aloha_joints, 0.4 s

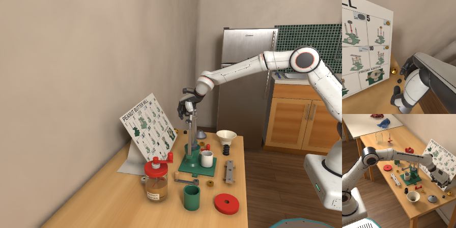R joints 10 34 78 -39 44 47, 805 -168 106, 8 10 -99, 66 -75 -2, 27, tips 23 33 155, 23 100 157, 9 62 105, -14 57 94, -30 55 84. Torso joints 424. Base. Camera 545 945 568, 28 -90 -34, -96 -29 -1
[0.173, 0.599, 1.359, -0.680, 0.769, 0.821, 0.20, 0.023, 0.033, 0.155, 0.023, 0.100, 0.157, 0.009, 0.062, 0.105, -0.014, 0.057, 0.094, -0.030, 0.055, 0.084, 0.424, 0.000, 0.000, 0.000]

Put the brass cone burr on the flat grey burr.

[0.211, 0.783, 1.129, -0.623, 0.783, 0.585, 0.19, 0.023, 0.033, 0.154, 0.023, 0.099, 0.156, 0.009, 0.062, 0.105, -0.014, 0.057, 0.093, -0.030, 0.056, 0.084, 0.424, 0.000, 0.000, 0.000]
